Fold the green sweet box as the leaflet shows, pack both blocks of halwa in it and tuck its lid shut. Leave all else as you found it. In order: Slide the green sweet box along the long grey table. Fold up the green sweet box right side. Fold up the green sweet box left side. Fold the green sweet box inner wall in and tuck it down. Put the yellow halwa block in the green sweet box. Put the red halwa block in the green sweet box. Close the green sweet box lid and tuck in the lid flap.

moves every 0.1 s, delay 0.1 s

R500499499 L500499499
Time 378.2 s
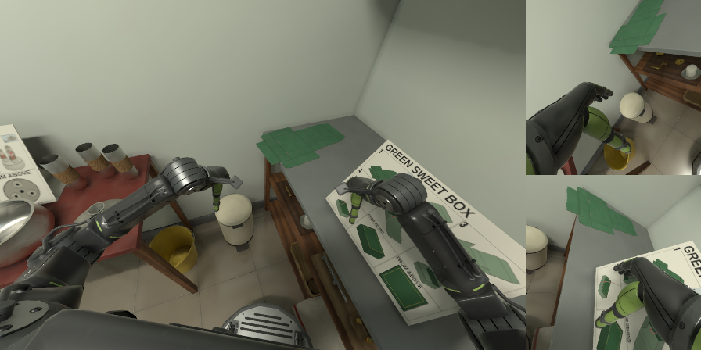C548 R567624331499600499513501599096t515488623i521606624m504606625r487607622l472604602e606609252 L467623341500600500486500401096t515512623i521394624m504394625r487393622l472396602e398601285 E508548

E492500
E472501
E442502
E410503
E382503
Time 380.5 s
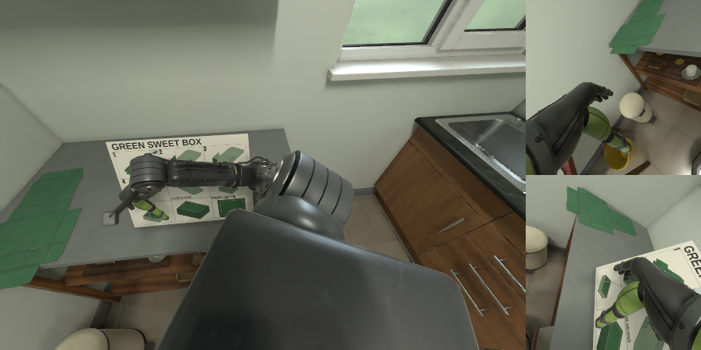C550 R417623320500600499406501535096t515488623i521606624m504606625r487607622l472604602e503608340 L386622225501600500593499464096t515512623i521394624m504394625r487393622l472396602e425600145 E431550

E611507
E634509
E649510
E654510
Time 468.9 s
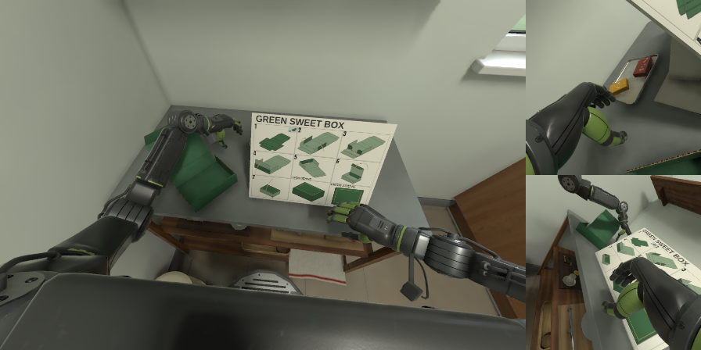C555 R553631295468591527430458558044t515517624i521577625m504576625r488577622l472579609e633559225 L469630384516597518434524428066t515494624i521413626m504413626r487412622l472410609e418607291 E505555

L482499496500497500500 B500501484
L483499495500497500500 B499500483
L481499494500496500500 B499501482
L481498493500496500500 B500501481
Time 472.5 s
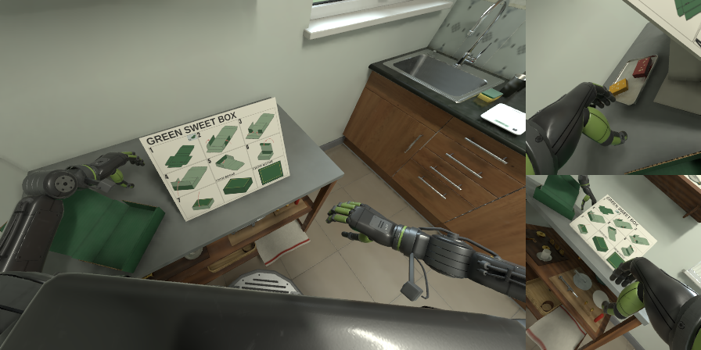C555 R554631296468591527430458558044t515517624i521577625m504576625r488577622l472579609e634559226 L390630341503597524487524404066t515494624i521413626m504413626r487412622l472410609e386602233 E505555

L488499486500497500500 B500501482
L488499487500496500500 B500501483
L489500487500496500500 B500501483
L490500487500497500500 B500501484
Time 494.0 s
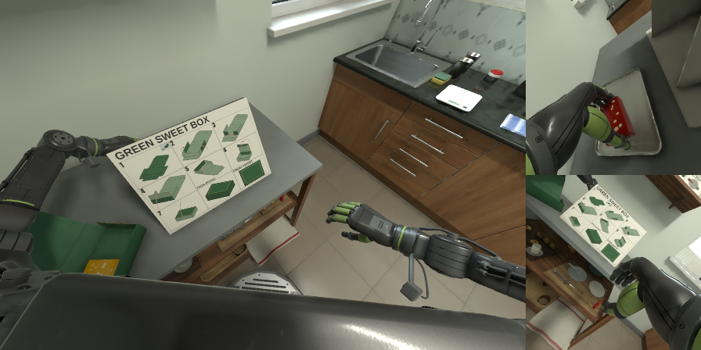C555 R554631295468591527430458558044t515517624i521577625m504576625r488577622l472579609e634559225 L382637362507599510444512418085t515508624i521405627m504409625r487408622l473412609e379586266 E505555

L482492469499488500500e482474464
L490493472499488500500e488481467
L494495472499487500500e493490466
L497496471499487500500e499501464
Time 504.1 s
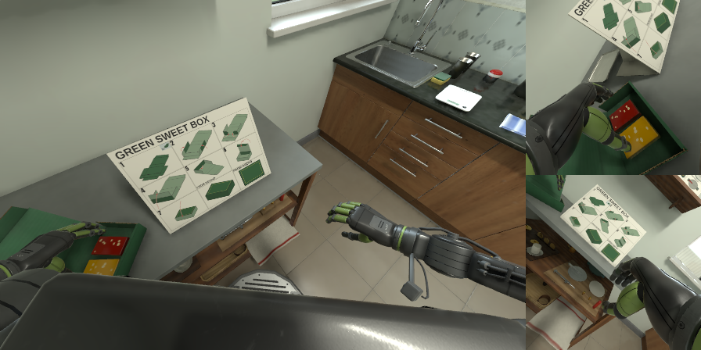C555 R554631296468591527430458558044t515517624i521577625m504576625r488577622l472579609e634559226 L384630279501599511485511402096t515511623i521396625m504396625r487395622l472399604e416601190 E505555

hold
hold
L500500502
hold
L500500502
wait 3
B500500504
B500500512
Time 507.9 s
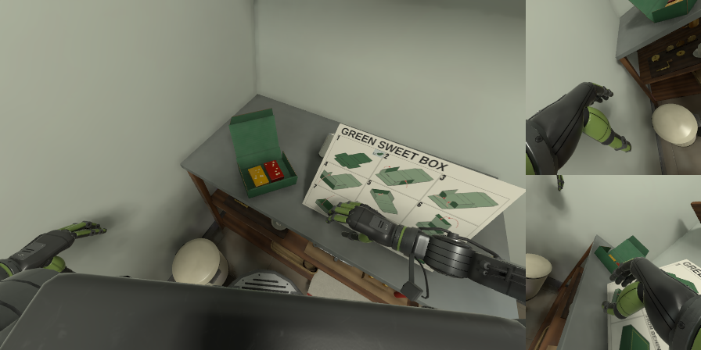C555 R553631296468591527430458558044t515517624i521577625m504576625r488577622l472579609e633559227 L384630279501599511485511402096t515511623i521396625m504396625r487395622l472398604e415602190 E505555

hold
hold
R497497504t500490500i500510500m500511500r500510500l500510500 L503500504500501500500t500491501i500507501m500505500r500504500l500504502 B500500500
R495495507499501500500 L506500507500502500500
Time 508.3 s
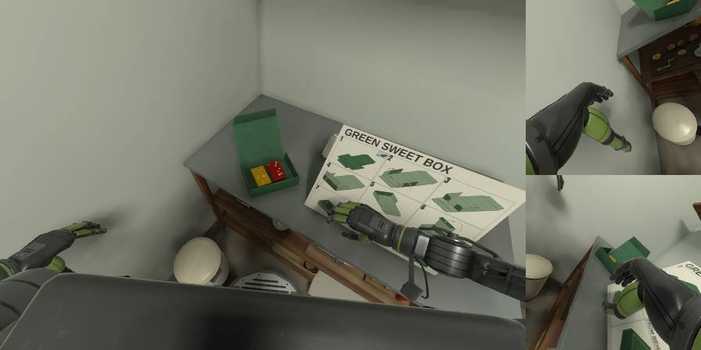C555 R553631296468591527430458558045t515517624i521577625m504577625r488578622l472580609e634559227 L385631280501599510485511402096t515510623i521396625m504396625r487395622l472398604e415602190 E505555

R495493509499502499500m500508500 L507499509500503499500i500506500m500505500r500504500l500505502
R495494509499502499500 L506500509500503499500t499495500i500504500m500505500r500504500l500505502
R494494509 L506500508500502499500t499495500i500504500m500505500r500504500l500505502
R494494509500501500500 L507500508500502500500t500495500i500504500m500505500r500504500l500506501
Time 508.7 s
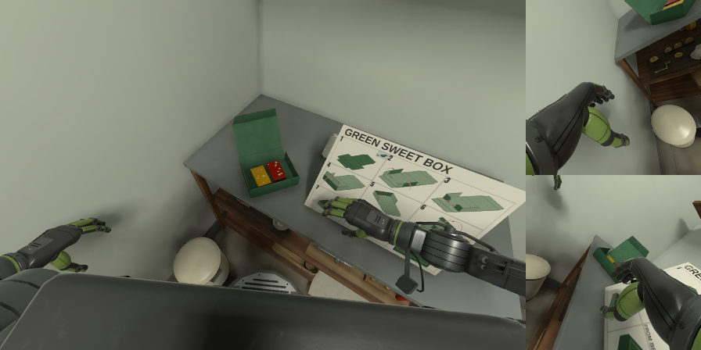C555 R551628299469591527431459560064t515507624i521586625m504587625r488587622l472589609e634559230 L387631283503599511481511402081t515500624i521405626m504403625r487401622l473409608e413602192 E505555

R495494509499502500500 L507500508500503500500t500495500i500504500m500505500r500504500l500505500
R495494508499502500500 L507500508500503499500t500495500i500504500m500505500r500504500l499502500
R495494509499502499500 L506500508499503499500t500495500i500504500m500505500r500504500l499499499
R495494508 L506500509500503499500t500495500i500504500m500505500r500504500l499497498
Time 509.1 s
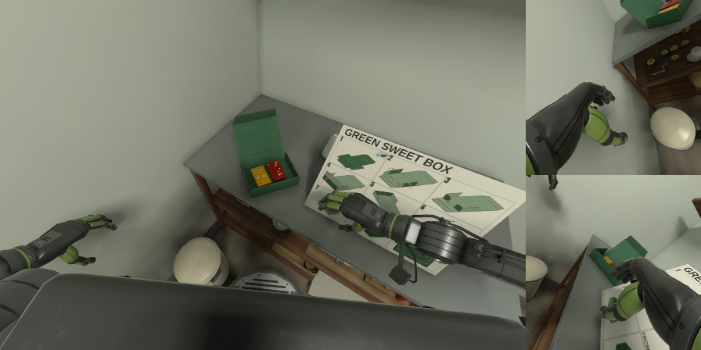C555 R549626302470591527433459562065t515507624i521586625m504587625r488587622l472589609e634561231 L390631285504599510478511403070t515495624i521410626m504409625r487406622l474417611e412603193 E505555

R490489515499503499500 L512500515500505499500t500496500i500504500m500505500r500505500l499497498
R482480528498506499500 L524500527500509498500t500496500i501504500m500505500r500505500l499493498
R475473538497508498500e488541535 L533501538500512497500t500496500i501504500m500505500r500505500l499492498
R472470542496508498500 L536502542500514497500t500496500i500504500m500505500r500505500
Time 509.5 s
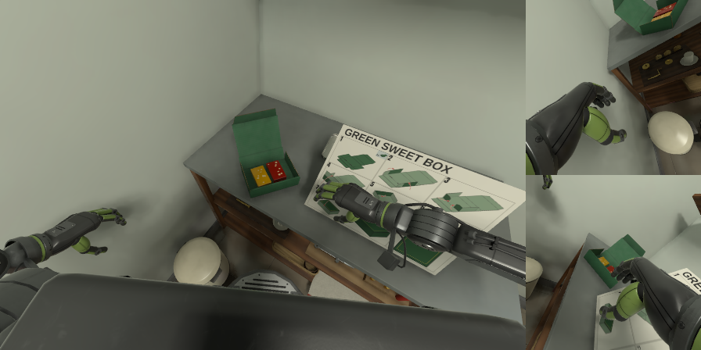C555 R543620311473593526436463567065t515507624i521586625m504587625r488587622l472589609e631574240 L398631295507599509468511406058t515489624i521416626m504416625r487412622l473416611e404605203 E505555

R472470542496509498500 L536502542499514497500t500496500i500505500m500505500r500505500
R473472540497509498500 L535501541499514497500t500496500i500505500m500505500r500505500
R473473540497508498500 L536500540500514497500t500496500i500505500m500505500r500505500
R474476542497508497500 L537500540501514497500t500497500i500505500m500505500r500505500e487507551
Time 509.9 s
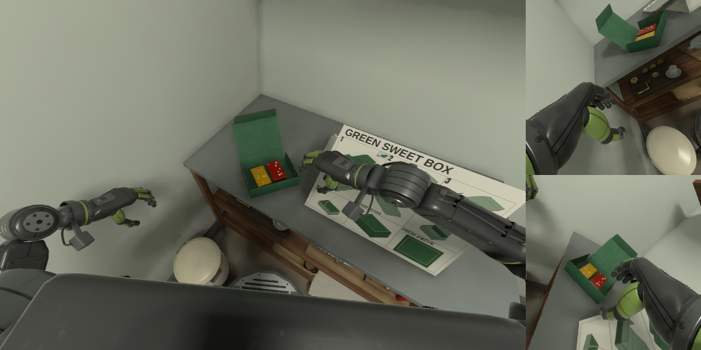C555 R532608328480595524444469576065t515507624i521586625m504587625r488587622l472589609e618588264 L414632312513599506449512415047t515484624i521422626m504422625r487418622l472410609e394607221 E505555

R475480542497508497500 L536501540501514497500t500502500i500505500m500505500r500505500e492507553
R475483543497508498500 L536501540500514497500i500506500m500505500r500505500e496505555
R475487544497508498500 L534501539500513496500i500506500m500505500r500505500
R476490545497508498500 L533501538501513496500i500506500m500505500r500505500
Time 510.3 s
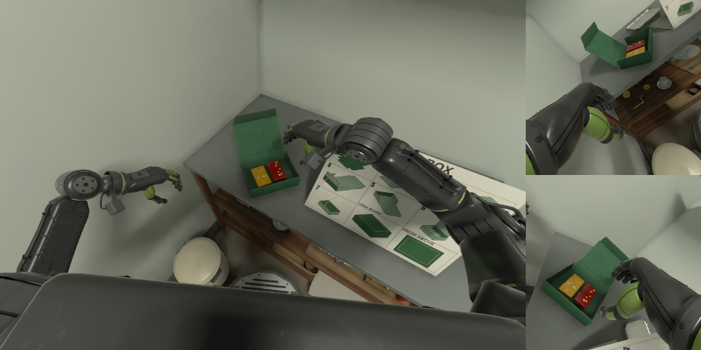C555 R521600347486597520452476584065t515507624i521586625m504587625r488587622l472589609e600588286 L430633329518598502433513427041t515485624i521428626m504429625r487425622l472410609e392609244 E505555

R477494546498507498500 L532502538501513497500i500506500m500505500r500505500
R478498548498507498500 L531502538501512497500i500506500m500505500r500505500
R478501549498507498500 L530502537500512496500i500506500m500505500r500506500
R479502549498507498500 L528503536500512497500i500506500m500505500r500506500
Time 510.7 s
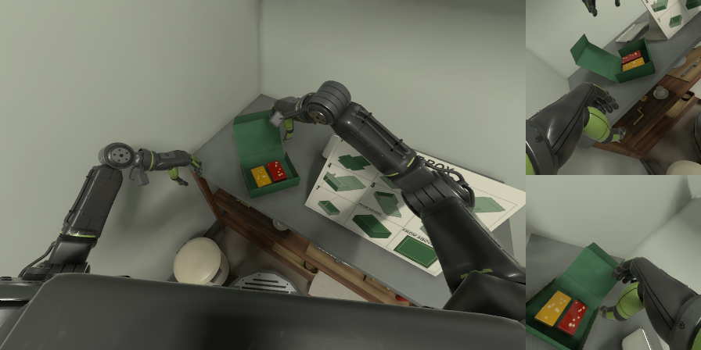C555 R512599364491598517459481589065t515507624i521586625m504587625r488587622l472589609e587585297 L442635343522598498422516439036t515485624i521435626m504434625r487430622l472410609e396610261 E505555

R479503550498507498500 L528503537501512497500i500506500m500505500r500506500
R479503550498507499500 L527503536501512497500i500506500m500505500r500506500
R483502539499505499500 L522502528500509498500i500506500m500505500r500506500
R492501519501503499500 L512500514501504499500i500507500m500505500r500506500
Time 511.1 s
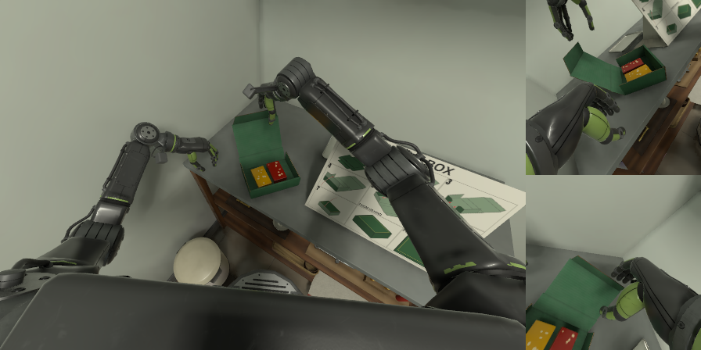C555 R502600386495599512468487594065t515507624i521586625m504587625r488587622l472589609e566577306 L454637359526596493413520455029t515485624i521443626m504440625r487438622l472410609e407608281 E505555

L503499501501501500500m500505500r500506500
R503499498 L501498497m500505500r500506500
Lt500495500i500503499m500501500r500506500
Lt500489499i499504498m500501499
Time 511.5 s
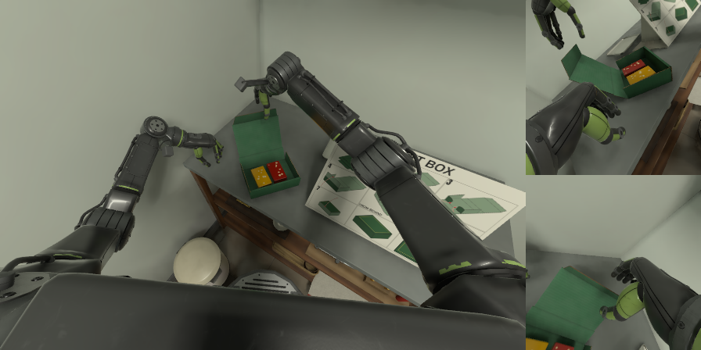C555 R500600391496599513470487595065t515507624i521586625m504587625r488587622l472589609e561574308 L456637362526596493411521458022t515485624i521449626m504447626r488445622l472410609e411607286 E505555

Lt500492500i500500499m500502500l501504500
Lt500493500i500498500
R502499499 L500498498t500495500l500504500
Lt500494500i500499501l500504500
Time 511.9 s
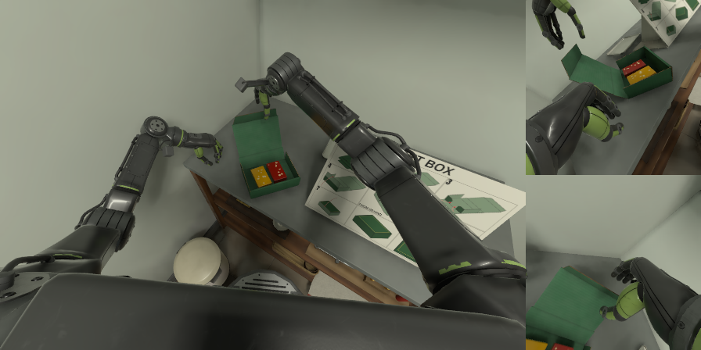C555 R500601391496599513470486595065t515507624i521586625m504587625r488587622l472589609e560575307 L456637362526596493412521458011t515476624i521451624m504449626r488449622l473414609e411607286 E505555

L501498498t500494500l500505500
Lt500494500l500505500
Lt500495500l500504500
R501501499 Lt500495500l500505500
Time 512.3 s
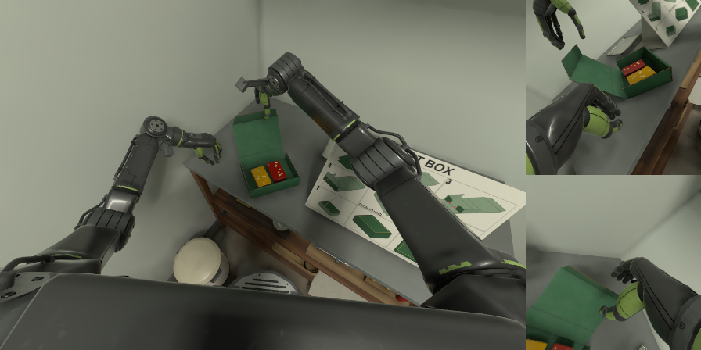C555 R500601391496599513470486595065t515507624i521586625m504587625r488587622l472589609e561575308 L456637362526596493412521458004t515469624i521450626m504449626r488449622l473420609e411607286 E505555

R502511499499500500500 L502499500t500495500l500505500
R503523499 L502500501t500495500l500505500
R503530500499500500500e499509497 L503500502t500495500l500505500
R503530500499500500500 L503500503t500496500l500505500
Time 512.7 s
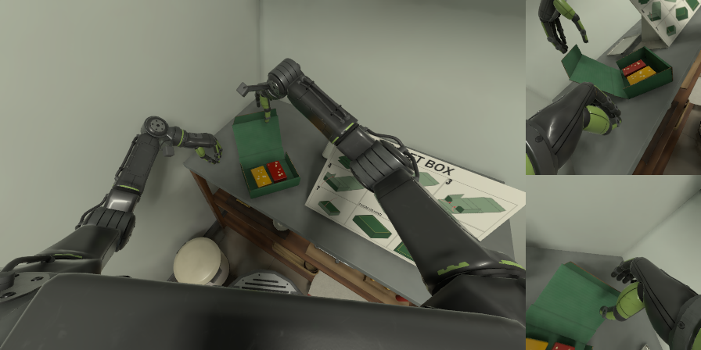C555 R500606392496599512470487595065t515507624i521586625m504587625r488587622l472589609e560577307 L457637363526596493412521458000t515463624i521450625m504449626r488449622l473426609e411607286 E505555

R503526497498500500500 L503500503t500495500l500505500
R503522492498499499500 L502500502t500496498i500503499m500501499l500514500
R504510482498499499500 L502500502t501491497i500506498m500503499l500517500
R505499472498500499500 L503500502t500496499i500504499m500501500
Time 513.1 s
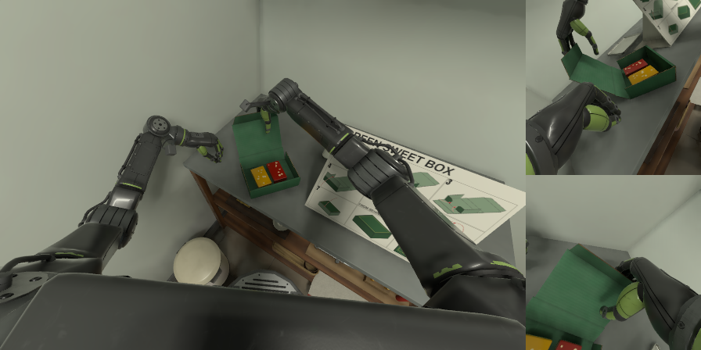C555 R501619390497600509469491595065t515507624i521586625m504587625r488587622l472589609e562582304 L458638364526596493412521458000t515459624i521449626m504450625r488449622l472438610e412606288 E505555

R507493466497501499500 L503500502t500497499m500501500
R508491464497500499500 L503500502
R509491463496500499500l500501499 L503500503i499502499
R509491464496500499500l501500500 L503500503500499500500i499502499
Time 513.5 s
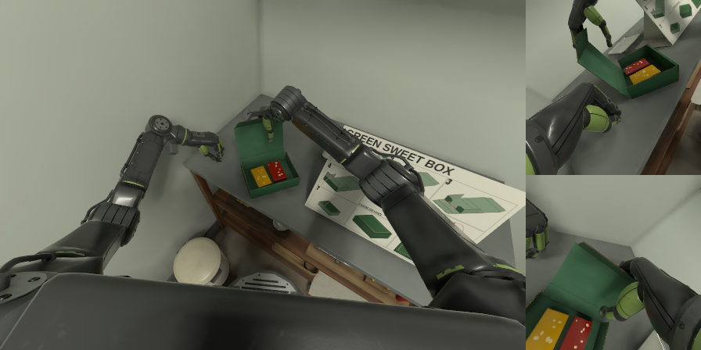C555 R504617377499600506470494595065t515507624i521586625m504587625r488587622l472589609e569586302 L458639366526596493412521458000t515459624i521450626m504450625r488449622l472447609e413606289 E505555

R510491464496500499500e519502494 L504501503t501495499
R510492463e519502494 L506501503
R510497463497500500500l500499500 L514501504
R511503464 L522503506t501496499
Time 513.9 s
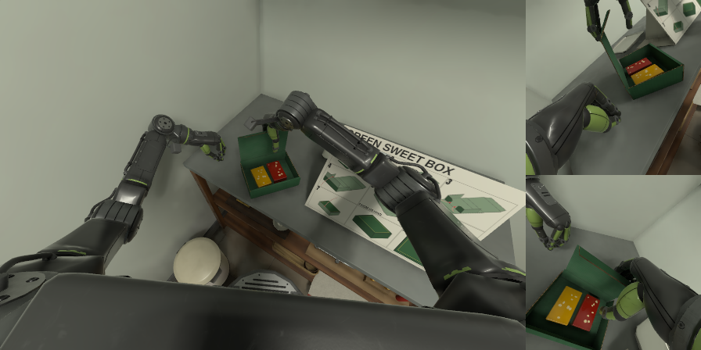C555 R508613360500600502470498595065t515507624i521587625m504587625r488587622l473589609e580589298 L460640368526596493412521457000t514460625i521451625m504451625r488449622l472447609e416606291 E505555

R512509466 L531505508t501497499i501500500
R511514467 L537506510
R509515473 L539506509i500499500m500499500
R507513481 L538505507t500497499i500499500
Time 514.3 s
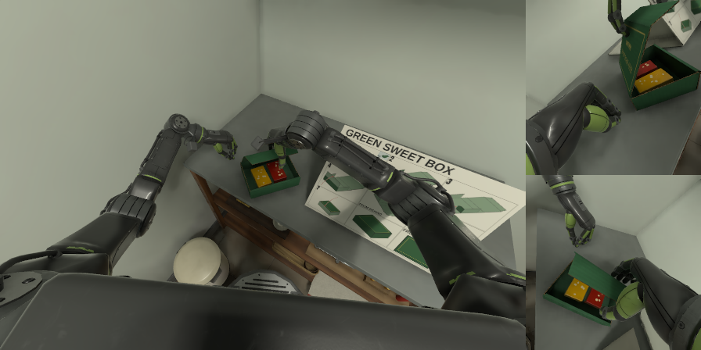C555 R512618346499600500470500595065t515507624i521587625m504587625r488587622l473589609e587594291 L474642372526596492412521457000t515461625i521451625m504451625r488449622l472447609e425606296 E505555

R503508489 L531504502
R501503496 L522502497t501496499m500501500
R500499499500500499500m501499500 L514501494m500501500
L509499492
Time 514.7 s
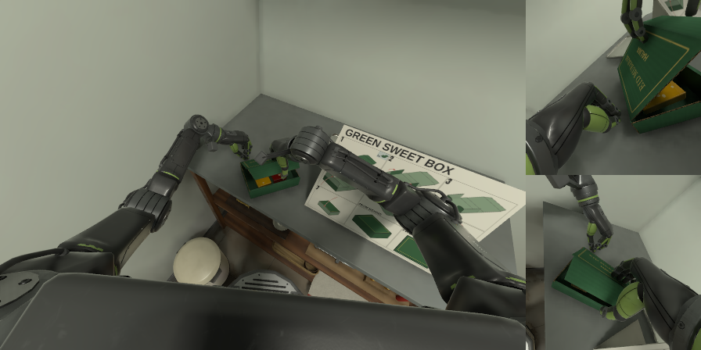C555 R513621343499600500470500595065t515507624i521587625m504587625r488587622l473589609e588595289 L485644373526596493412520457000t514461625i521451625m504450625r488449622l472447609e430606297 E505555

L505499490t501497499
Rm500499500 L503499490
L502499494
Rm499499500 L501499497
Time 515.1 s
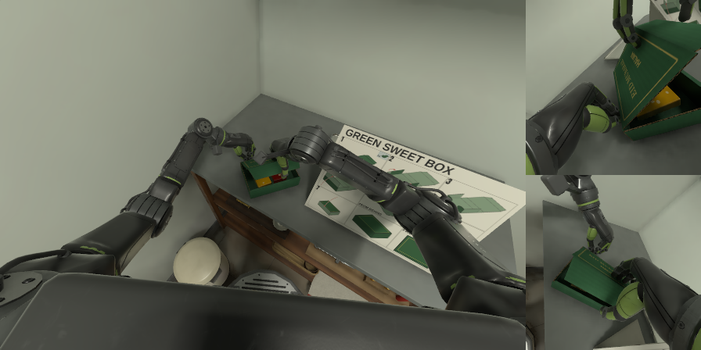C555 R513621343500600500470500595065t515507624i521587625m505587625r488587622l473589609e588595289 L488644370526596493412521457000t514461625i521451625m504451625r488449622l472447609e430608295 E505555

Lt501496499
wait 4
R500499498 L500498498
hold
Rm500500499 L500499498
hold
hold
Rm500500501
Lt500497498i500498500
hold
Lt500496498
R500499500497500499500 L501499498t501495499i500499500
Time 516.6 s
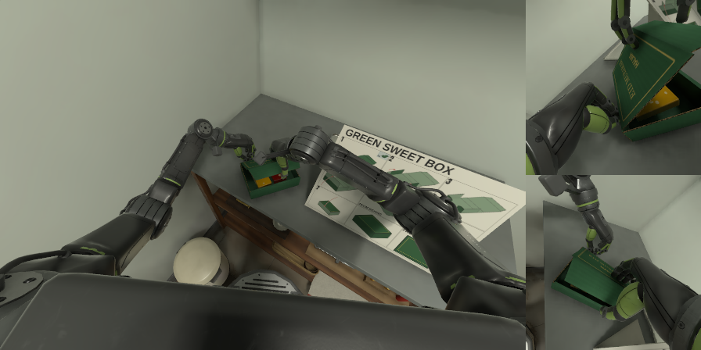C555 R513621342500600500470500595065t515507624i521587625m504587626r488587622l473589609e588595289 L488644369526596493412521457000t514461624i521452625m504451625r488449622l472447609e430609294 E505555

R500498502490500497500 L501500495500499500500
R500496504485499495500m501500500 L500501494
R500496504484499495500
R499497505487499496500
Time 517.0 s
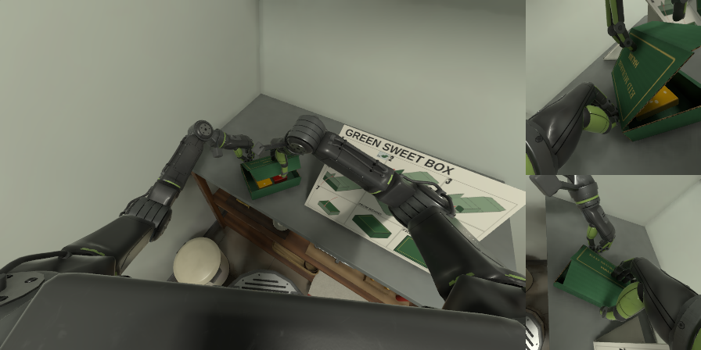C555 R513620343505599487469513594065t515507624i521587625m504587626r488587622l473589609e584592293 L488645368526596493412521456000t514461624i521452625m504451625r488449622l472447609e429610293 E505555

R498500507m500500499
R498503507501500500500
R500507504507500502500 Li501498500
R501509500511500504500 Lt501496498
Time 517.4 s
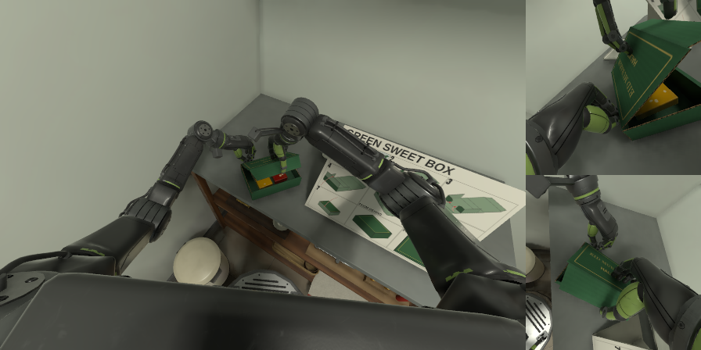C555 R513621346508597477469524592065t515507624i521587625m504587625r488587622l473589609e580590297 L488645368526596493412521456000t514461624i521452625m504451625r488449622l472447609e429610293 E505555

R501511498514500505500m500500501
R501510499515500505500e516512484
R500509502516500505500
R499507505516500506500t500501501
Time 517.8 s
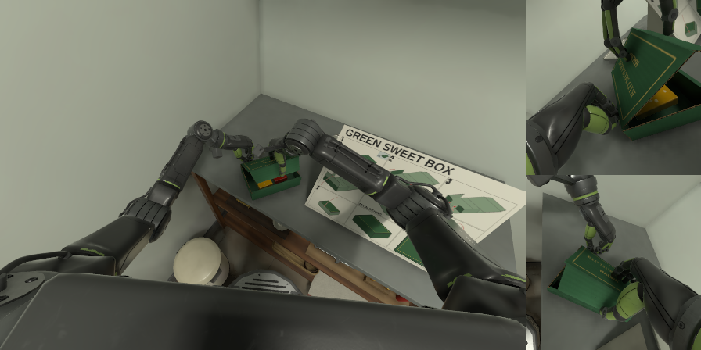C555 R512626347501600498468502595066t515506624i521587625m504587625r488587622l473589609e586596289 L488645368526596493412521456000t514461623i522452625m504451625r488449622l472447609e429610293 E505555

R498507507516500505500 L501499499
R498507506512500504500
R499510502506500502500 Li500498500
R501512498500500500500t499503500 Li500498500
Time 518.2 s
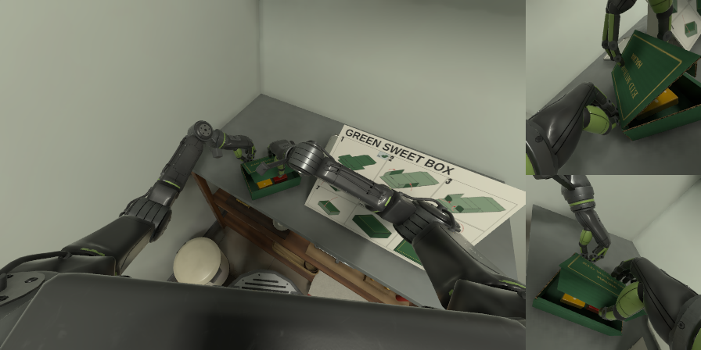C555 R511628351495598517469482593067t515505625i521587625m504587626r488587622l473589609e589600285 L488645368526596493412521456000t514461623i521452625m504451625r488449622l472447609e429610293 E505555

R501512496496500499500
R501511496495500499500t500500499r500498500l500499500
Rt500506500i500495500m500496500r500495500l500495500
R501505498498500499500t501508500r500495500
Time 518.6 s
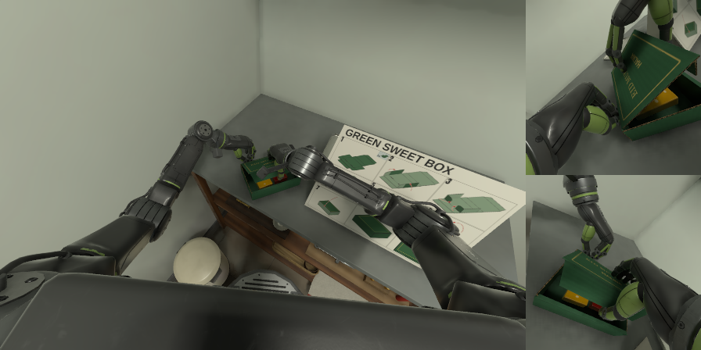C555 R511633350495599515469484594069t515504624i521588625m504589625r488587622l473589609e588602284 L488645368526596493412521457000t514461623i521452625m504451625r488449622l472447609e429610293 E505555

Rt501508500m500496500r500496500l500496500
Ri500497500
Rt500504500
Ri500497500r500499500
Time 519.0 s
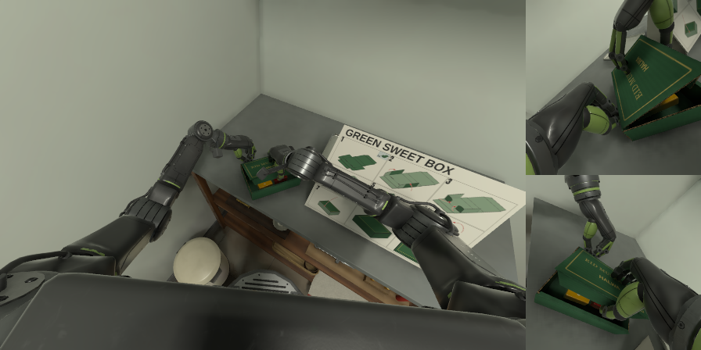C555 R511634350495599514468486594062t515509624i521585625m504587625r488582622l473583609e588602283 L488645368526596493412521457000t514461623i521452625m504451625r488449622l472447609e429610293 E505555

Rt500501500i500498500
R501501498497500499500t500499500i500499500
R501505496492500497500m500498500
R502506494490500497500t500499500
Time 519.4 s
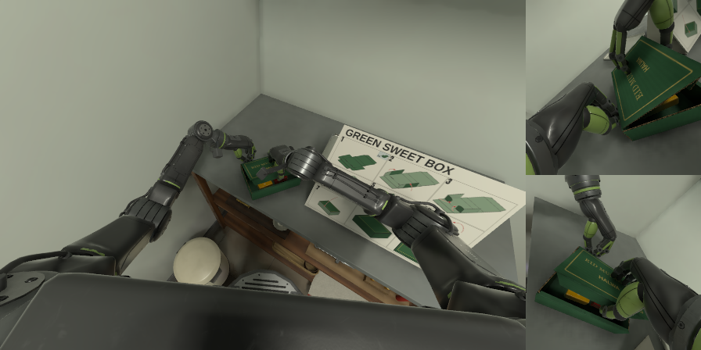C555 R511634349496599512468487594063t515508624i521585625m505587625r488581622l473583609e588602284 L488645368526596493412521456000t514461623i521452625m504451625r488449622l472447609e429610293 E505555

R503505490491500497500i500501500
R504504488494500498500 Lt500497499
R504503487t500505500i500499500r500504500l500501500
R504504488t500501500i500501500m499500500r500507500l500506500
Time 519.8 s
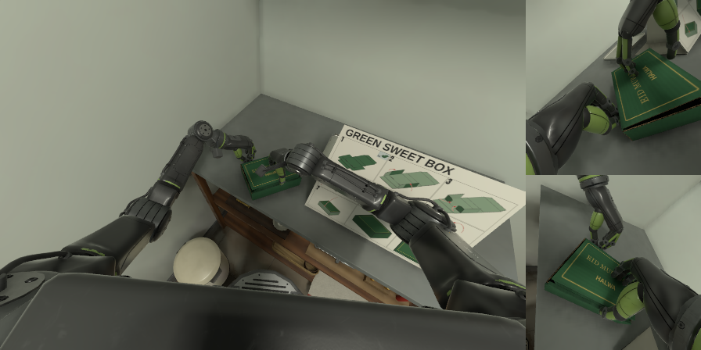C555 R513637346500600501468499595065t515506624i521585625m504587625r488581622l473583609e587601285 L488645368526596493412521456000t514461623i521452625m504451625r488449622l472447609e429610293 E505555

R503507490t500499500r500506500
R502505494 Lt501496499
R501502497t500499500i500501500l500501500
hold
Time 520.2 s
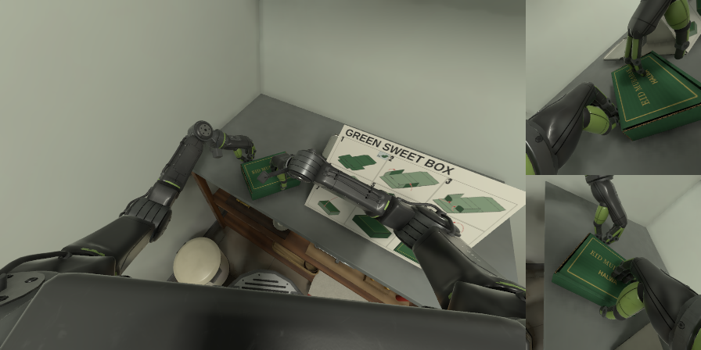C555 R514639342500600500468500595065t515507624i521586625m504588625r488587622l473589609e589602283 L488645368526596493412521456000t514461623i521452625m504451625r488449622l472447609e429610293 E505555

R500499499m500498500
R500500497
hold
R500501497
Rm501498500
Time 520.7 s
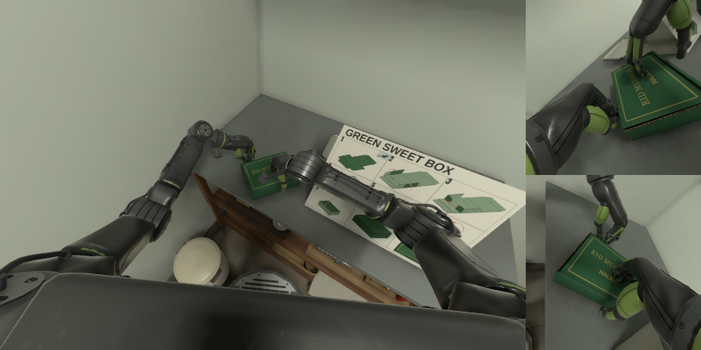C555 R514639342500600500468500595065t515507624i521587625m504587625r488587622l472589609e589602283 L488645368526596493412521456000t514461624i521452625m504451625r488449622l472447609e429610293 E505555

hold
Rm501498501
hold
Ri500499500
R500500498 Lt501497499i501497500m500499499r500499500l500499500
R500495498 Lt500509501i502486503m499488502r499490501l498489502
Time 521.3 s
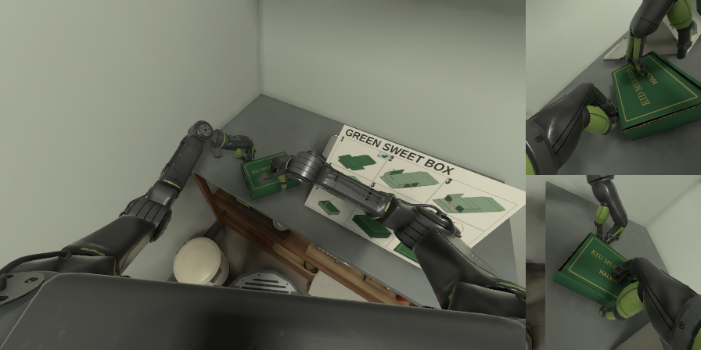C555 R514639342500600501468499595065t515507624i521587625m504586625r488587622l472589609e589602283 L488645368526596493412521456000t514461624i521452625m504451625r488449622l472447609e429610293 E505555

R500489498m500499500 Lt500527502i503465504m499473503r499471502l497474502
R500479499m500501500 L500499500t500537501i502458501m500466501r500467501l500466499
R500473496 L499499501i502465497r501471498l501476498
R502473487502502501500 L498498503t501515498i498481496m501485498l502488497
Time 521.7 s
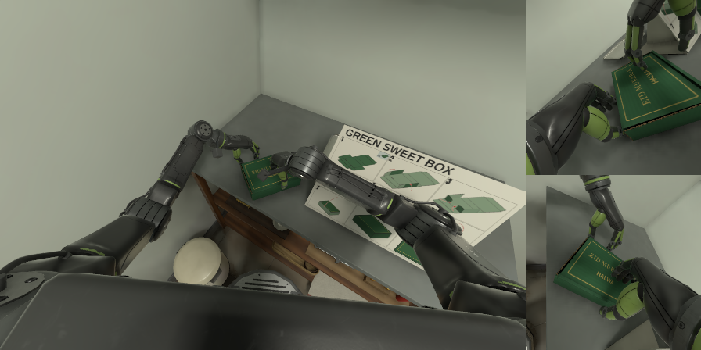C555 R514633341500600500468500595065t515507624i521587625m504586626r488587622l472589609e589601284 L488645368526596493412521457057t514491626i524417629m504420627r487419624l470417611e429610293 E505555

R505476476505503502500 L497497505i498494498m500491499l502493498
R508482461507504502500 L493493505
R510486450509506502500 L488488503t501500500i499502500r500499500
R510489445510506502500e515511475 L480481498
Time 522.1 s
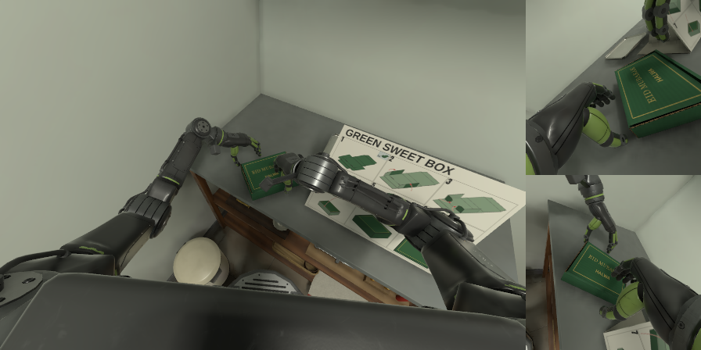C555 R516624329498600508473491596065t515507624i521587625m504587626r488587622l472589609e593601281 L486643370526596493412521457077t515499624i522407626m504408626r487408622l473409608e429608294 E505555

R508491449509505502500e511510477 L474475493501499501500i499501500
R505494466506504502500e506507485 L470473486502498502500
R502497484503502501500 L468475480503497503500
R501499495 L464477474505496504500
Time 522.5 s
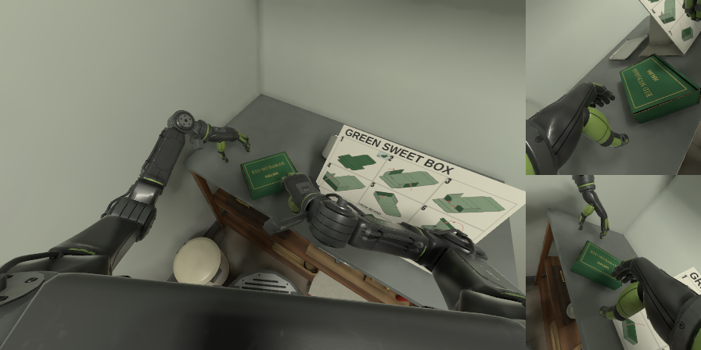C555 R519621312495598520480479596065t515507624i521587625m504587626r488587622l472589609e598605272 L474633367524597496413520455076t515499624i521408626m504408626r487408622l473408608e421607293 E505555

L463479469506495505500
L462480466506494505500
L466482469506494505500
L481489481
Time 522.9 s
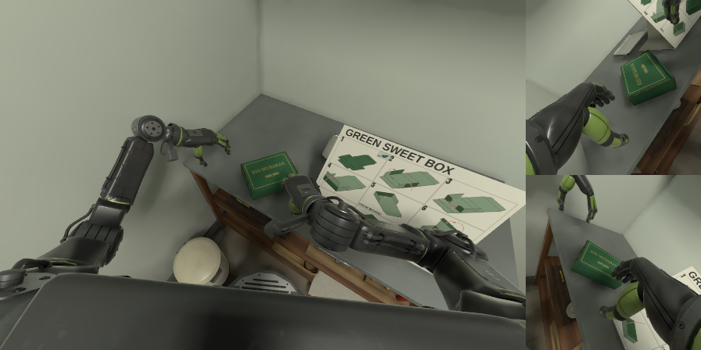C555 R519621312495598520480479596065t515507624i521587625m504587626r488587622l472589609e598605271 L458625355517598507415518450076t515499624i521408626m504408626r487408622l473408608e405609279 E505555

hold
R501500500 L501499500499500501500
hold
hold
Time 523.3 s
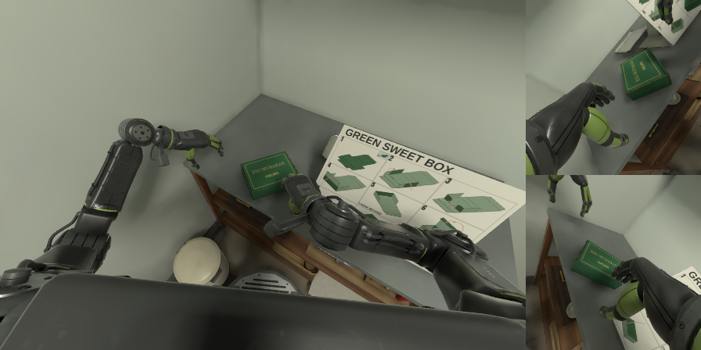C555 R519621312496598520480479596065t515507624i521587625m504587626r488587622l472589609e598605271 L455623352515599508416517448076t515499624i521408626m504408626r487408622l473408608e400608274 E505555

hold
hold
R500499498
hold
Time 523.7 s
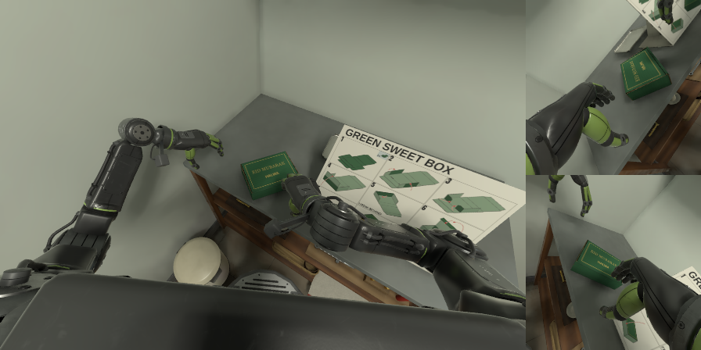C555 R519621312496598520480479596065t515507624i521587625m504587626r488587622l472589609e598606271 L455623352515599508416517448076t515499624i521408626m504408626r487408622l473408608e400608274 E505555

hold
R501499499
hold
hold
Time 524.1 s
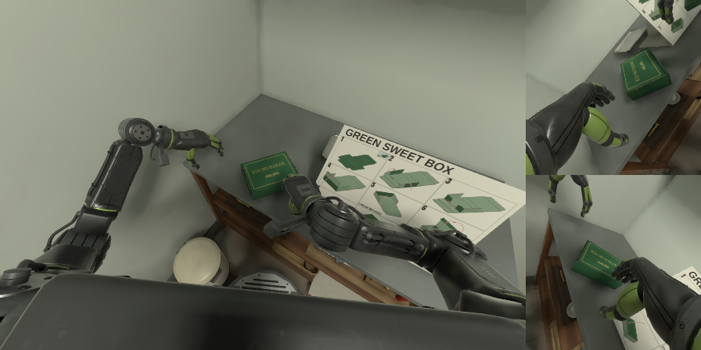C555 R519621312496598520480479596065t515507624i521587625m504587626r488587622l472589609e598606271 L455623352515599508416517448076t515499624i521408626m504408626r487408622l473408608e400608274 E505555

hold
hold
hold
hold
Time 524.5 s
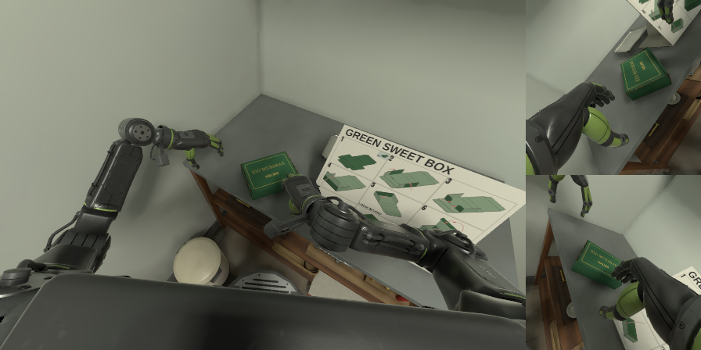C555 R519621312496598520480479596065t515507624i521587625m504587626r488587622l472589609e598606271 L455623352515599508416517448076t515499624i521408626m504408626r487408622l473408608e400608274 E505555

done
